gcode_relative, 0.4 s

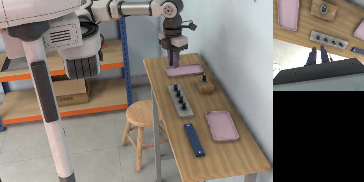R 599 121 934, 1 0 -100, 33 -94 0, 15. Base. Camera 120 -1015 1579, 23 82 -52, 95 -31 -7

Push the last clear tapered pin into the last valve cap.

G91 G1 X-2.7 Y-1.1 Z8.8
